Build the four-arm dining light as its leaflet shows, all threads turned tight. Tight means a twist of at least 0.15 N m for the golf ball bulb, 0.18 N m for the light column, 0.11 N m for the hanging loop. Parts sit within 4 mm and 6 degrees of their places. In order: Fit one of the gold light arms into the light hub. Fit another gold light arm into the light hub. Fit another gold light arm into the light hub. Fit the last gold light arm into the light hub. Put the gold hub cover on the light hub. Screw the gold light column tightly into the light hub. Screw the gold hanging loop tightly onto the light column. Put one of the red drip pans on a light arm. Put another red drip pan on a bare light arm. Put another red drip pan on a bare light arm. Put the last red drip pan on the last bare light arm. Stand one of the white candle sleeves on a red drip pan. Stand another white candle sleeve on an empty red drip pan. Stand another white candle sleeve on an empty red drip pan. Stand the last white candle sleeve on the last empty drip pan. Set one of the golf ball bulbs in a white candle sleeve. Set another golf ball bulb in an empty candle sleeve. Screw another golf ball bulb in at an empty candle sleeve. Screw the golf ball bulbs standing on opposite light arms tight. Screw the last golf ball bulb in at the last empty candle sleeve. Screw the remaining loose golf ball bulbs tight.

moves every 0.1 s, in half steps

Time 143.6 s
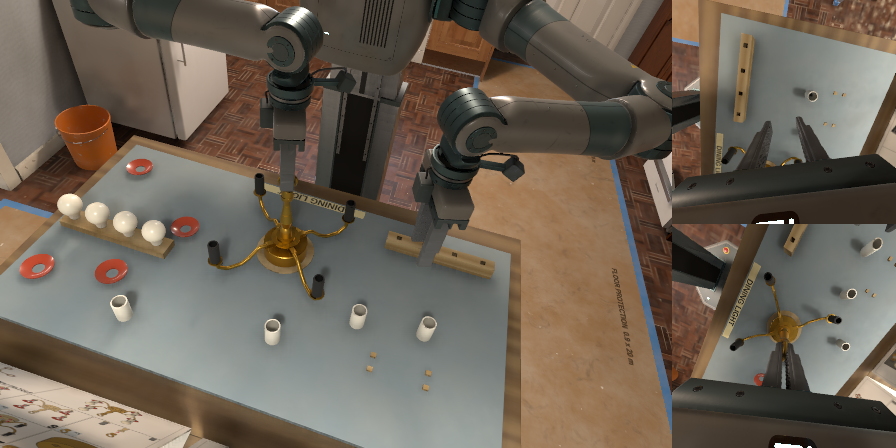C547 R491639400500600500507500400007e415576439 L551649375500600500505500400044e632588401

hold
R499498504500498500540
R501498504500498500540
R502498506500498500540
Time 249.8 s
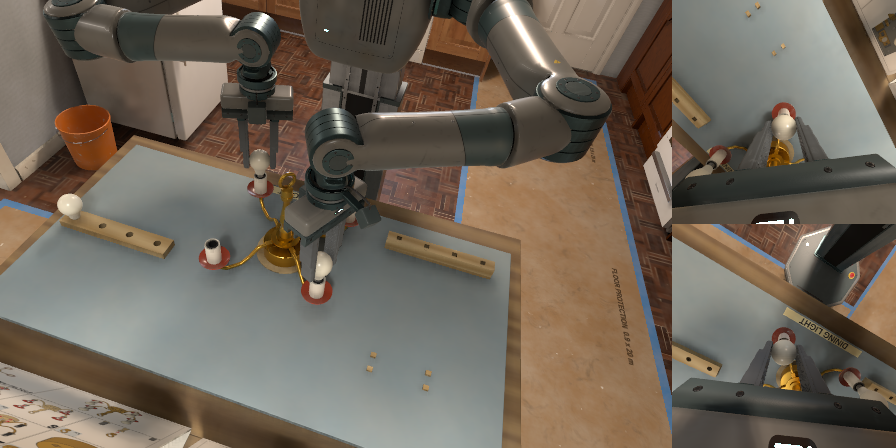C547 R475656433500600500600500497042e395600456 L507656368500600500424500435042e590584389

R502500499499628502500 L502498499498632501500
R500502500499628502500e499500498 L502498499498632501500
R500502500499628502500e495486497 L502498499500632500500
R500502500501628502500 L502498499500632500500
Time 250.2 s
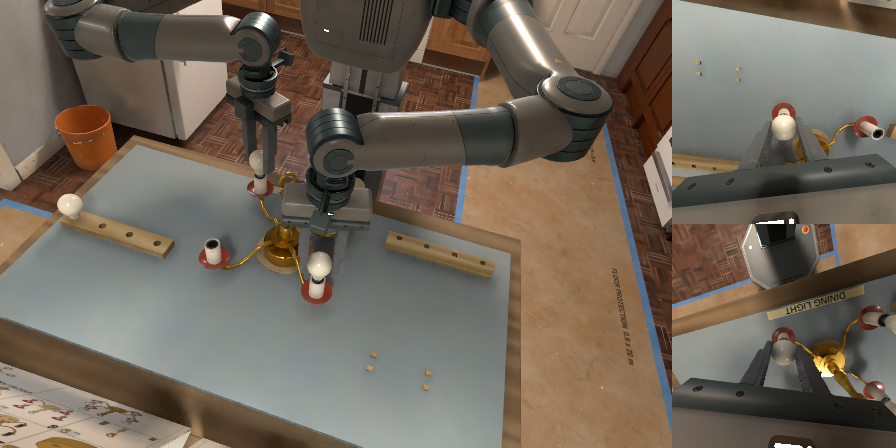C547 R475656433500600499575499434042e394600456 L508656368500600500400500501042e590584389

R500500500501620502500 L500498500500634500500
R501500502501584502500e503502497 L500498500498634501500
L500498500498626501500
R501500502502514499500 L500498500498586501500
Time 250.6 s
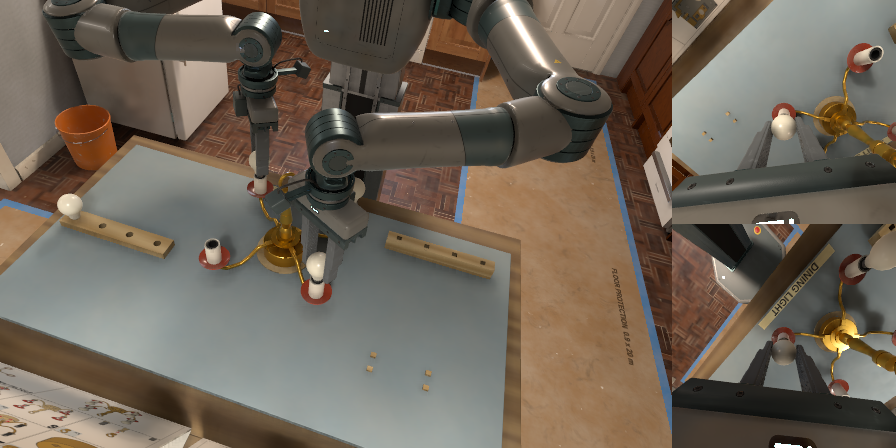C547 R475656433500600499529499404042e395600456 L507656368500600500437500578042e590584389

L502498499500544500500
hold
hold
L502498501
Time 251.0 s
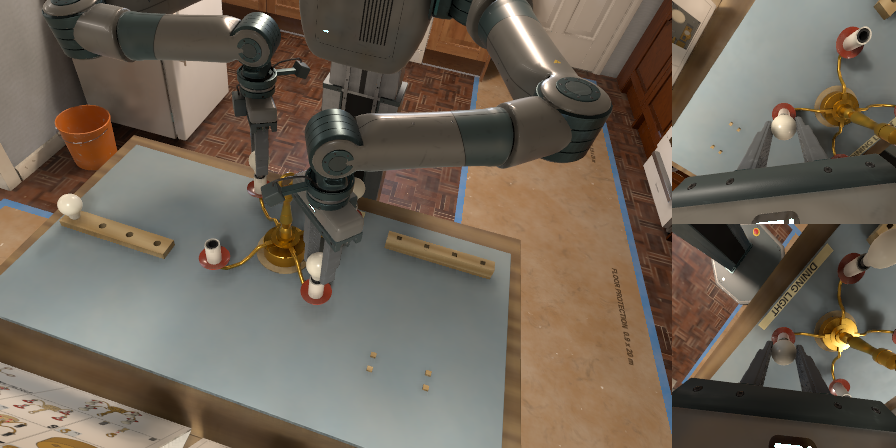C547 R475656433500600500528499404042e394600456 L507656368500600500447500585042e590584389

R501500502501500502512 L502498501498500501512
hold
hold
hold
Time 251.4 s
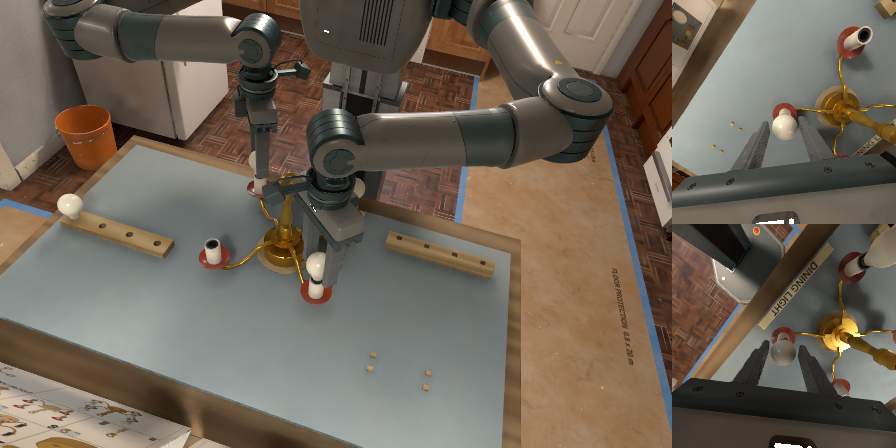C547 R475657433500600500528500404054e395600456 L508657367500600499447501585054e590584389

R501498504500492500500 L499498504500492500500
R501498504500454500500 L499498504500452500500
R501498502500410500500 L499498502500408500500e494496500
R501500502500378500500 L501498502500378500500
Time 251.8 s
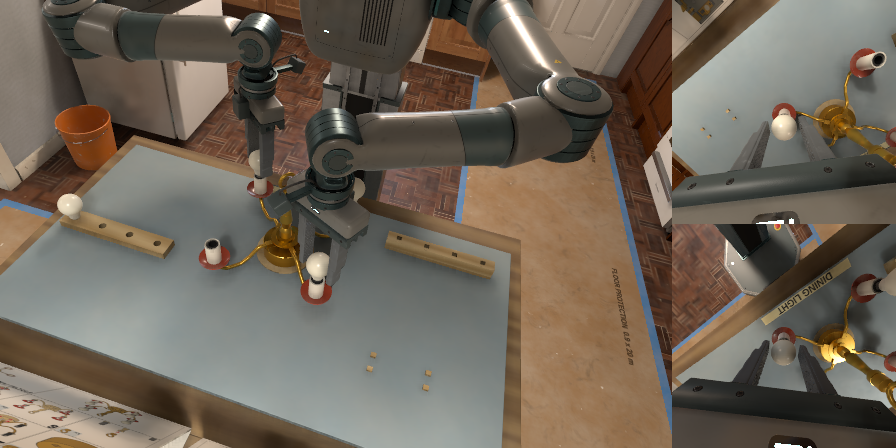C547 R475657433500600500558500419054e394599456 L507657368500600499421501562054e590584389

R502500501500368500500 L501498502500368500500
R502498501500366500500e501484498 L501498502501366502500
R502498501500366500500 L501498502501364502500
R501498502500364500500 L502498501501364502500
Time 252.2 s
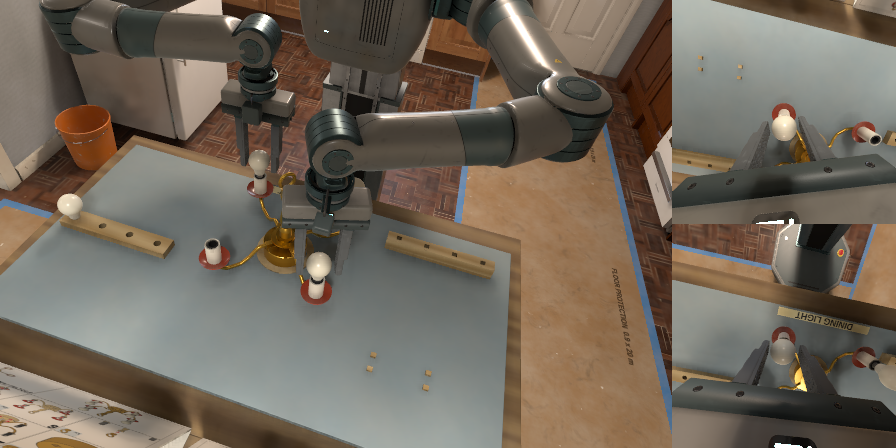C547 R475657433500600500599500487054e394597456 L507656368500600500401500484054e590584389

R501498504500364500500 L502498501500364500500
R501498502500364500500 L501498502500364500500
R501498502500366500500 L501498502500364500500
R501498502500366500500e496488501 L501498504498364501500
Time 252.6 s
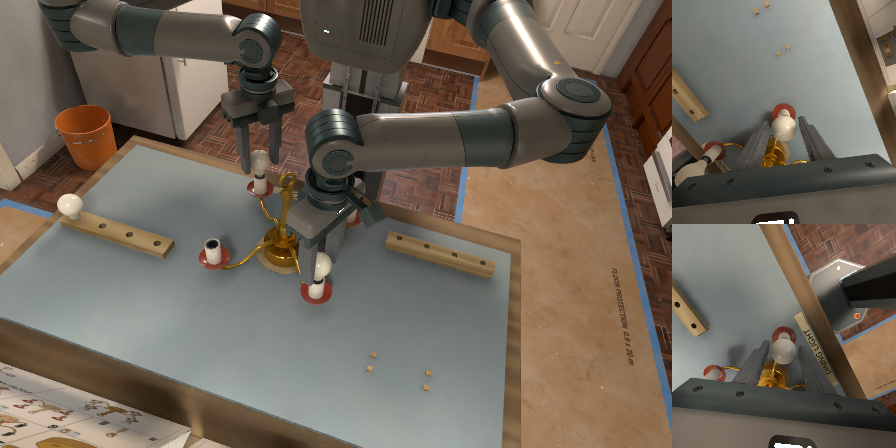C547 R475657433500600500576500565054e394596456 L507656368500600500446500416054e590584389

R501498502500366500500 L501498504498364501500
R501498502500364500500 L501498504500364500500
R501498502500364500500 L501498502501364502500e496498499
R501498502500366500500e498488501 L501498502500364500500
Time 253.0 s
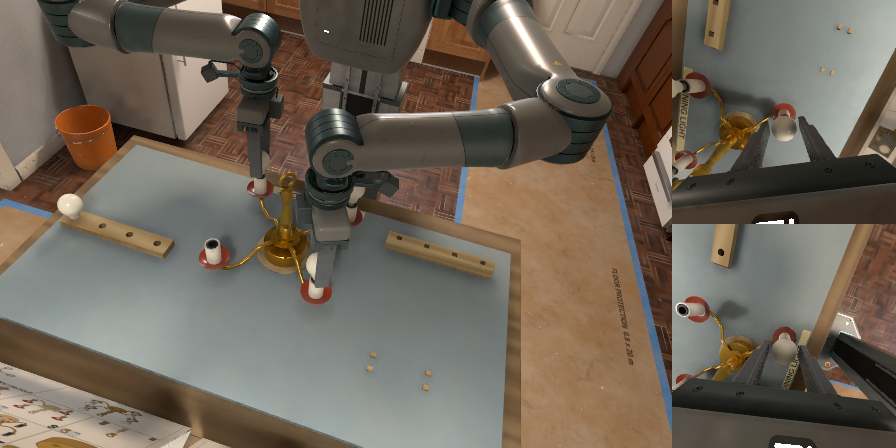C547 R475657433500600500503500600054e394594456 L507657368500600500526500404054e590585389

R501498502500366500500 L501498502500366500500
R501498502501366502500 L501496502498366501500
R501500504501364502500 L501500502498364501500
R501498502500364500500 L501498502498364501500
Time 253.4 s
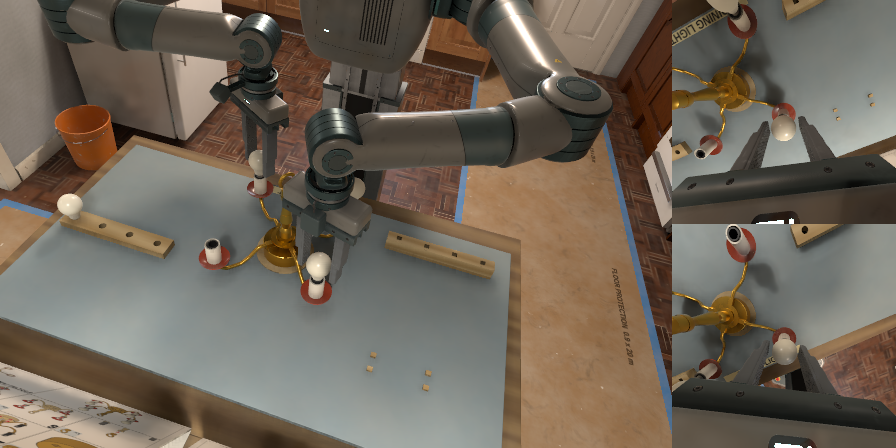C547 R475657433500600500428500570054e394592455 L507656368500600499589499454054e590584389

R501498502500364500500e498490501 L501498502501364502500
R501498502500366500500 L501498504501364502500
R501498502500366500500 L501498504500364500500
R501498502500366500500 L501498504500364500500
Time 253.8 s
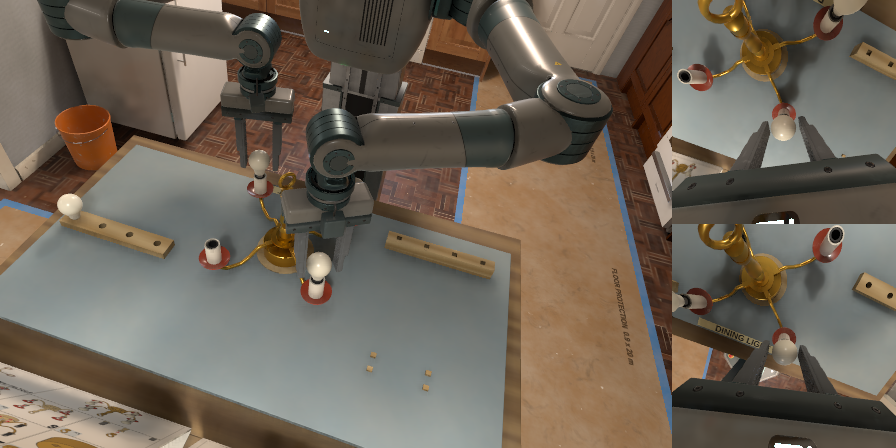C547 R475657433500600500400500494054e394590456 L507656368500600500593500536054e590585389

R501498502500366500500e500492500 L501498502500364500500
R501498502501364502500 L501498502500364500500
R502498501501372502500 L502498501500372500500
R502500501500410500500 L502498501500412500500
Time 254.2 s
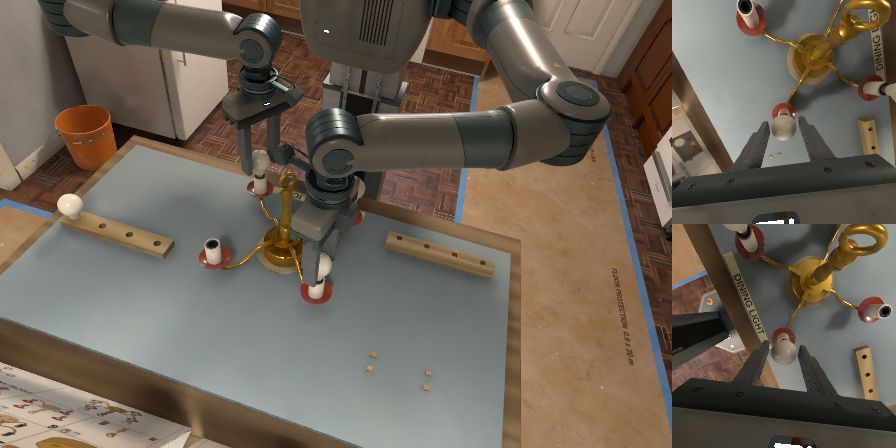C547 R475657433499600500435500424054e394588455 L507656368500600500539500592054e590586389

L501498502500456500500
L501498502
hold
R501498504
hold
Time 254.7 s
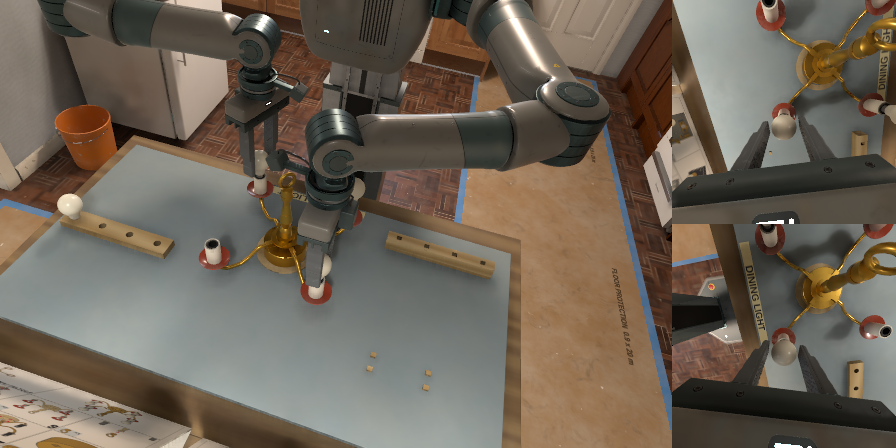C547 R475657433500600500444500417054e394589455 L507656368500600500529500596054e590586389

hold
R501498502
L499498504
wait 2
L501498502
hold
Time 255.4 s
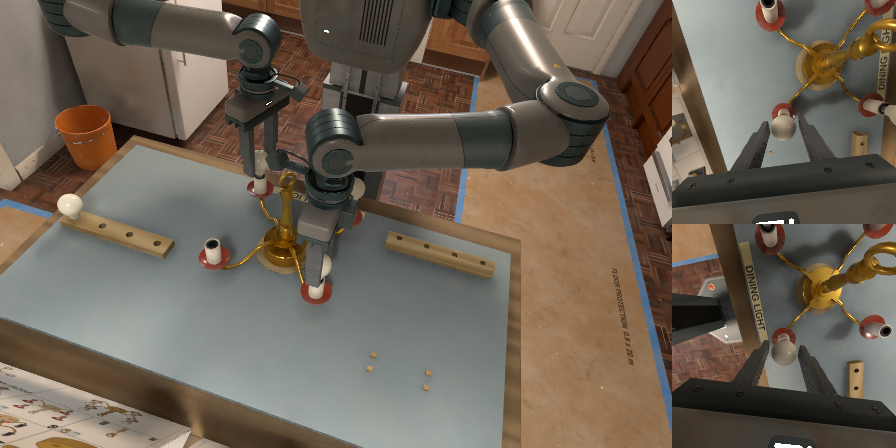C547 R475657433500600500443500418054e394588455 L507656368500600500529500596054e590586389

hold
R501498502500546500481 L501498502500546500481
R501498502500592500500e502500499 L501498502500592500500
R501498502500624500500 L501498502500624500500
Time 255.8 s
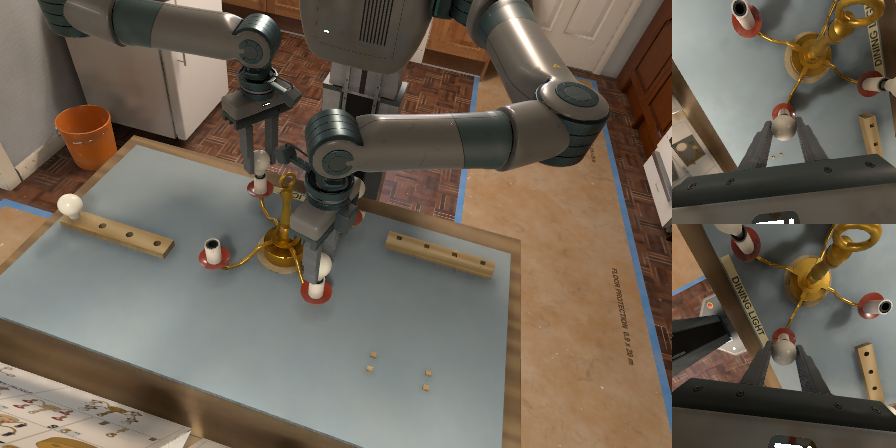C547 R475657433500600500419500441042e394589455 L507656368500600500559500581042e590586389

R501498502500632500500 L501498502500632500500
R501500504500634500492 L501498502500636500492
R501500504500636500500 L501498504500636500500
R501498504500636500500 L501498504500636500500e496494499
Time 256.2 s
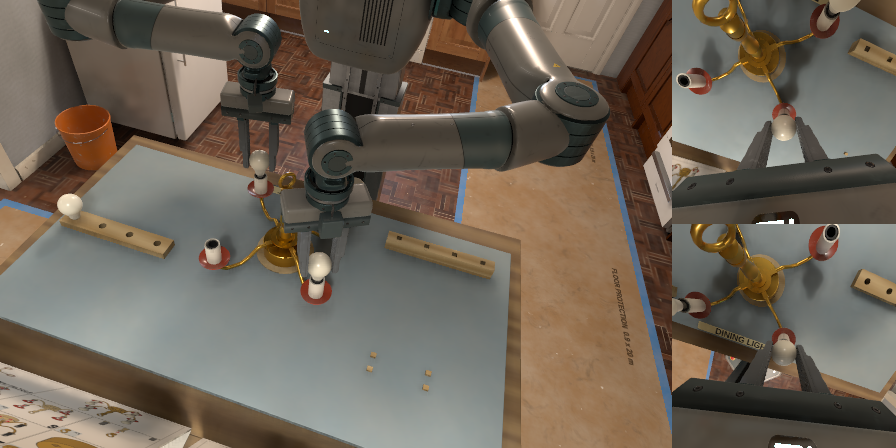C547 R475657433500600500402500519042e394590456 L507657368500600500599500511042e590586389

R501498502500636500500e502506499 L501498504500636500500
R501498502500636500500 L501498504500636500500
R502498501500636500500 L501498502500636500500
R502500501498634501500 L501498502500636500500
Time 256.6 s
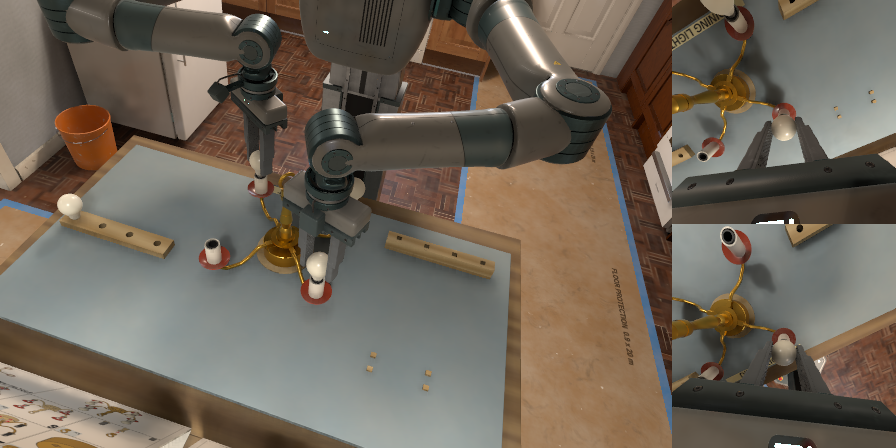C547 R475657433500600500440500580042e394592456 L507657368500600500582500442042e590585389

R502500501498634501500 L501500502500636500500
R502500501498634501500 L501500502500636500500
R502500499498636501500e497512503 L501500502500636500500
R502500499498636501500 L501500502500636500500
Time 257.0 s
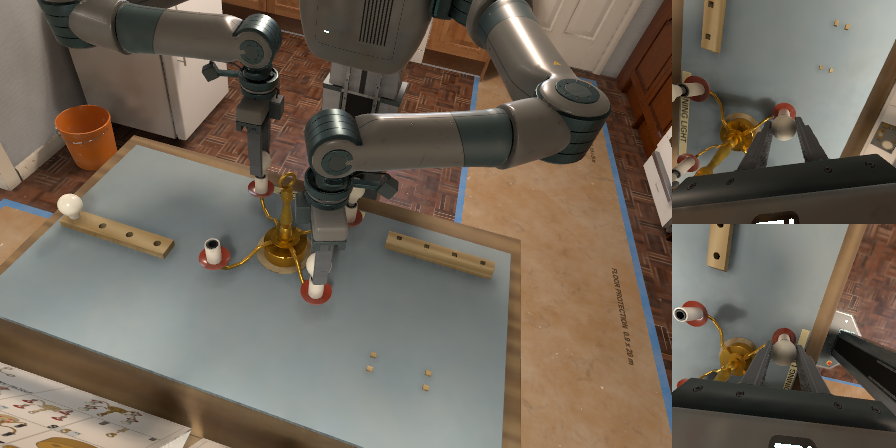C547 R475657433499600500528500596042e394594456 L507657368500600500501500400042e590585389

R502500499498636499500 L501500502500636500500
R502500499498636499500e501508502 L502500501500636500500
R501500498498636501500 L502500501500636500500
R501500498498636501500 L502498501500636500500
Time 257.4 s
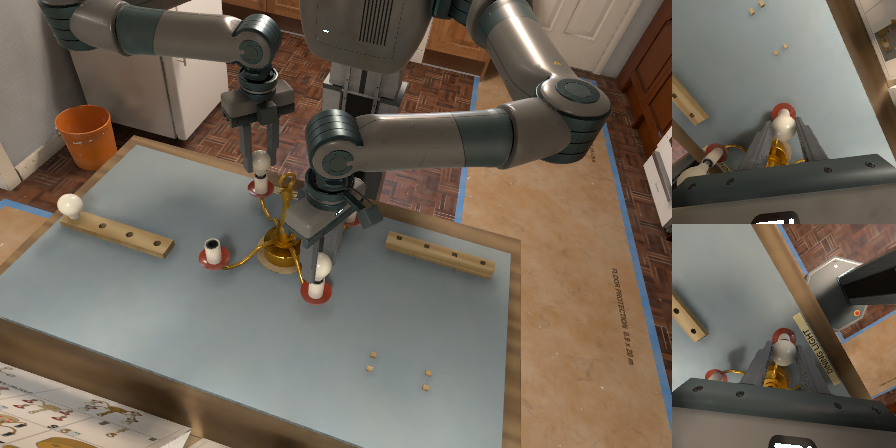C547 R475657433500600501590500544042e394595456 L507657368500600500427500432042e590585389

R501500498498636501500 L501498502499636498500e494494500
R502500499498636501500 L501498502499634498500
R502500499498634501500 L501498502499634498500
R502500499498634501500 L501498502500636500500
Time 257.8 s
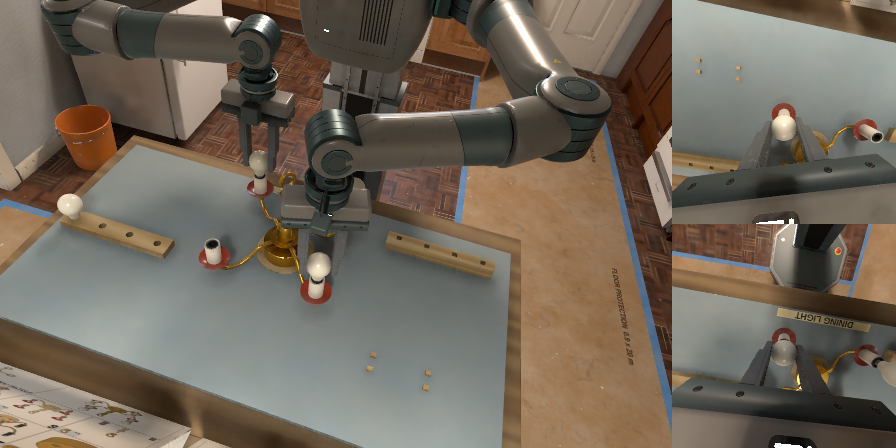C547 R475657433500600501593500463042e394598456 L507657368500600500400500508042e590584389

R502500499498634501500 L502498501500636500500
R502500499498636501500e499514502 L502498501500636500500
R502500499498628501500 L501498502500628500500
R502500499498590501500 L501498502500590500500
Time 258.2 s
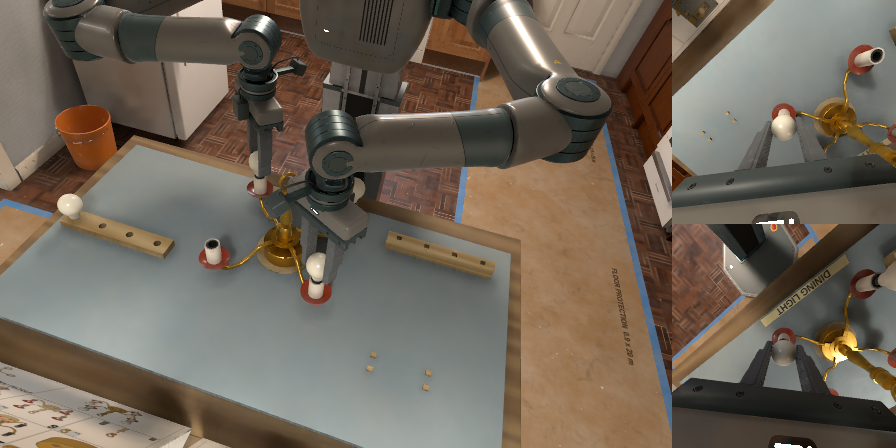C547 R475657433500600500539500408042e395600456 L507657368500600500437500577042e590584389

hold
L501498502500514500500
hold
hold
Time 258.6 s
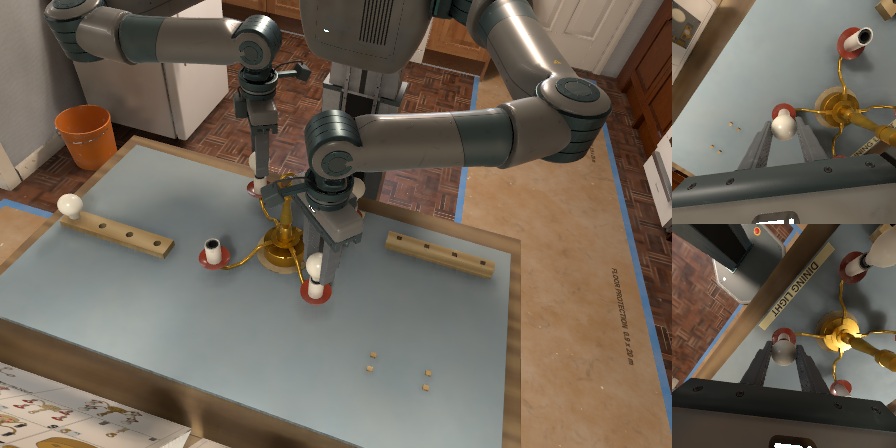C547 R475657433500600500528500404042e395601456 L507657368500600500446500584042e590584389

R500498500500500500512 L501498502500500500512
hold
R501498502
hold
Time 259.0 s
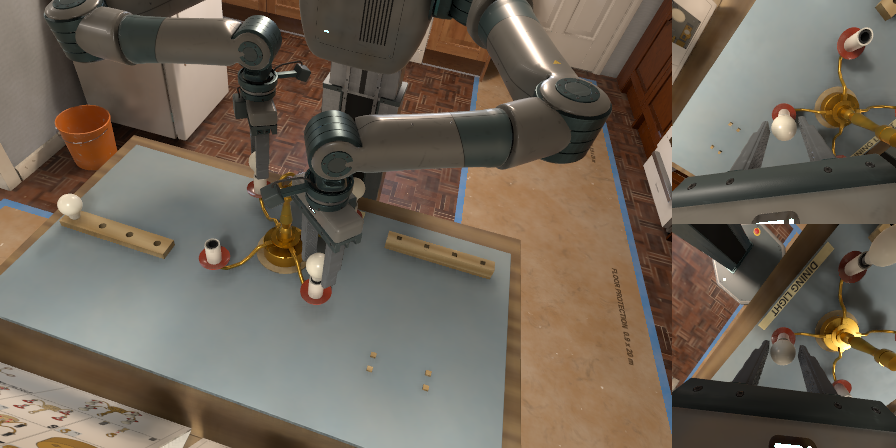C547 R475657433500600501527501404054e395601456 L507657368500600500446500584054e590584389

R501498504498492501500 L501498504498492501500
R501498502498454501500 L503498503498454501500
R501500502500410500500 L502498501500410500500
R501500502500378500500e496488501 L501498502500378500500e494498502
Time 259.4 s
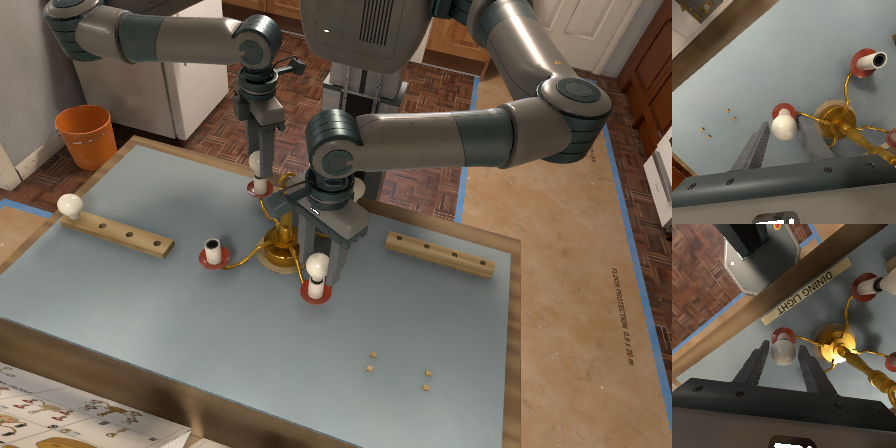C547 R475657433500600500558500418054e395600456 L507657368500600499421500561054e590584389

R501498502500368500500 L501498502500368500500
R501498502500366500500 L501498502500366500500
R501498504500366500500 L501498504501364502500
R501498504500364500500e499484498 L501498504501364502500
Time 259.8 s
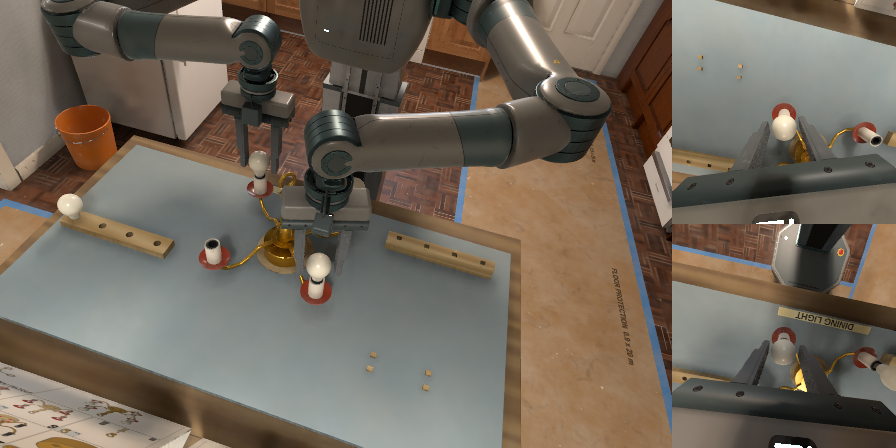C547 R475657433500600500599500487054e394598456 L507657368500600500401500483054e590584389

R501498502500364500500 L501498502498364501500
R502498501500366500500 L501498502500366500500e494500500
R501498502500366500500 L501498502500366500500
R501498502500366500500 L501498502501364502500
